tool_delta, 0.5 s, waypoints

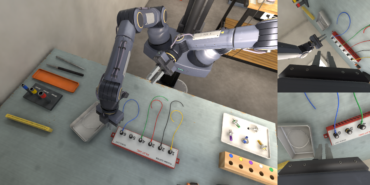R -93 671 200, -9 96 -26, 82 -8 -57, 10. L 90 556 382, -62 33 -71, 66 71 -25, 20. Camera 1623, 5 87 49, 100 -6 0

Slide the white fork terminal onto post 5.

R472420523487501505500 L500499500
